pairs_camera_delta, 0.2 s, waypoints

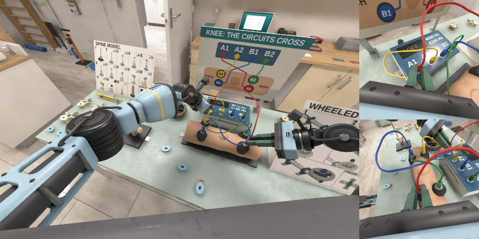R 264 77 475, -72 14 68, 42 -70 59, 12. L 152 -62 643, 67 19 72, 43 69 -58, 12. Base. Head -5 50. Camera 556, 0 -64 -76

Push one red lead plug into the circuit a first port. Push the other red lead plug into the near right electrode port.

R: position x=+1 y=+10 z=+11 rotation rx=-0.1 ry=+0.2 rz=-0.1 grip=-12 | L: position x=+0 y=+10 z=+12 rotation rx=-0.3 ry=-0.3 rz=+0.3 grip=-12
